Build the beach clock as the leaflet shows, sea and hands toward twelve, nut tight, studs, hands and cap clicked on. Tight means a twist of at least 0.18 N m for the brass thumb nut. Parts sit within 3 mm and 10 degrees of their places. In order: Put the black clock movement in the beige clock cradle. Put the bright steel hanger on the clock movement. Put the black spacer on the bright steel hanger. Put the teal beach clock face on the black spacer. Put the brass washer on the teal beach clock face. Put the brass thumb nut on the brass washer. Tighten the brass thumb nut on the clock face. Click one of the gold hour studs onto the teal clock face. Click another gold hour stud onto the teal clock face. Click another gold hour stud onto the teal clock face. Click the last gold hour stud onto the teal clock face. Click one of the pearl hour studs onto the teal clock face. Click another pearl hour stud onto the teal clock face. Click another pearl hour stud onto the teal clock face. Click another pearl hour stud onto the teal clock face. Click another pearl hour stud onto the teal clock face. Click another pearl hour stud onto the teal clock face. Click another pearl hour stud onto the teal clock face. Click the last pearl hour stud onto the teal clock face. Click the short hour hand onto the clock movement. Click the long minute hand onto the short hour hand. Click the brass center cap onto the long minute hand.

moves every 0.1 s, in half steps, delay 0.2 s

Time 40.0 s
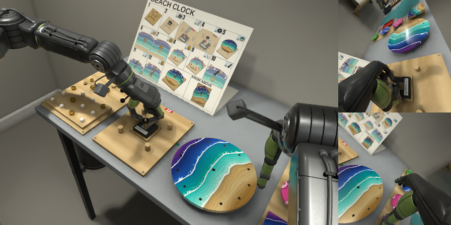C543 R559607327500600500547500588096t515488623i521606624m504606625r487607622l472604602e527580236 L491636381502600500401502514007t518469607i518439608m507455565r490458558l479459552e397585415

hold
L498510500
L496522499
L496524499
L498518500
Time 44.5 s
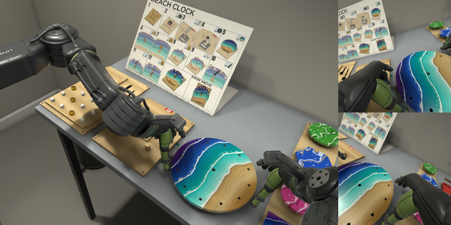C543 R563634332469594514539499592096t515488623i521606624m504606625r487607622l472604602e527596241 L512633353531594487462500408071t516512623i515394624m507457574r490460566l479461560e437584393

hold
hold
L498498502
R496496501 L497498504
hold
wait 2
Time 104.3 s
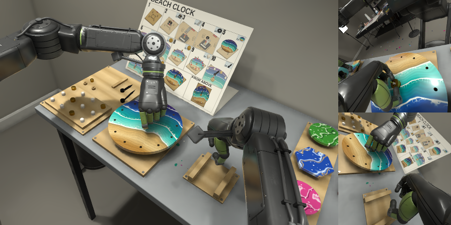C543 R536626347500600500487500599010t517529606i517565607m506543574r490540566l478539560e528579249 L492636381501600500521500598011t518471606i518436608m506455563r490458556l478459551e427586402

L495500495502612502500e575486427
L495500495502610500500e559454435
L494498497502608500500e542442444
L496498499502574502500
L496498499502530502500
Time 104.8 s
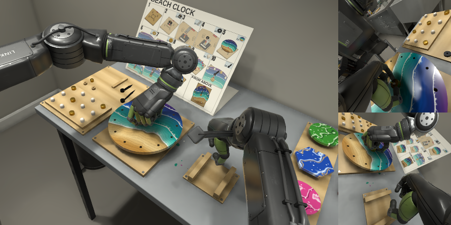C543 R536626347500600500487500599010t517529606i517565607m506543574r490540566l478539560e528579249 L491636380501600499595499532011t519471606i518436608m506455563r490458556l478459551e444578386

hold
hold
Lt498494498i501507497r500499499l500499500
Lt499498499i500503499
Lt500501500i500499500r500501500l500501500
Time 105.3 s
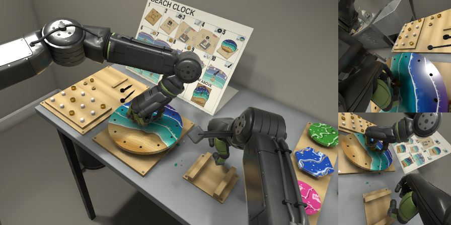C543 R536626347500600500487500599010t517529606i517565607m506543574r490540566l478539560e528579249 L491636380500600499598500520011t518471606i518436608m506455563r490458556l478459551e445577384

Lt500503500i500497500r500501501l500501500
Lt500503500
hold
L498498500500498500500i500499500m500501502r500500501l501500501
L498498502500464500500t499500500m500501506r500500503l501502503
L499498504500420500500m500502507r500501503l501501505e487510518
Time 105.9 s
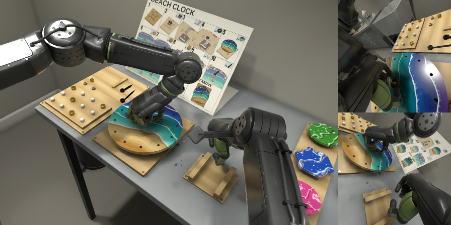C543 R536626347500600500487500599010t517529606i517565607m506543574r490540566l478539560e528579249 L491636380500600500598500520015t518474606i517433608m506455563r490458557l478459551e445577384

L499498506500396500500m500501507r500501507
L499498504500392500500m500500506l500500502
L498498502500392500500l500500503e437498563
L498498502500392498500r500500502l500500502
L498498502500392498500
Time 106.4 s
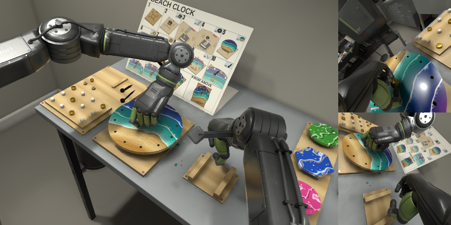C543 R536626347500600500487500599010t517529606i517565607m506543574r490540566l478539560e528579249 L492636381500600500554500584015t517474606i517432608m506457573r490460564l478461556e434578396

L498496502500392498500r500500501l501500502
L498496502500392498500
L497496504498390498500e413468534
L498496502498398498500
L496496501500408498500e451436500
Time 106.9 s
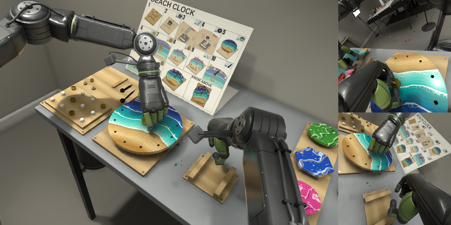C543 R536626347500600500487500599010t517529606i517565607m506543574r490540566l478539560e528579249 L492636381499600501456498590015t517474606i517432608m506456574r490460566l479461559e410573410

L496496499500422498500
L498494500500442498500
L498496498500460498500
L498498498500466498500
L498498500502466500500
